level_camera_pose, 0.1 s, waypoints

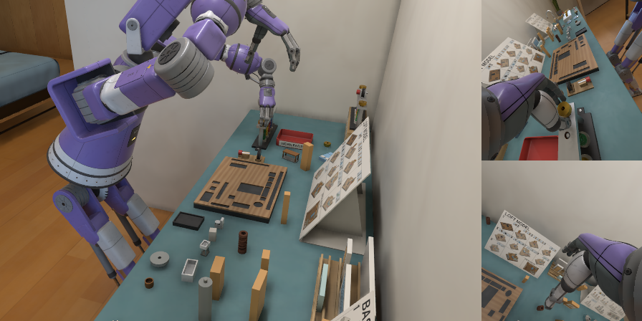R 90 248 998, 0 100 0, 96 0 -27, 96, tips 15 -12 123, 21 106 124, 4 106 125, -13 107 122. L 126 630 1539, 0 100 1, -8 -1 100, 37, tips 14 -21 124, 24 -73 125, 6 -74 126, -10 -40 63. Base. Camera 1552, 3 47 88, 100 -6 0
R522562499500600500596500473096t500500500i500500500m500500500r500500500 L532658635500600501492499600037t500500500i500500500m500500500r500500500 B500500500

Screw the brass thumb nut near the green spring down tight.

L531658635500600500433500574037i501499500r500500502
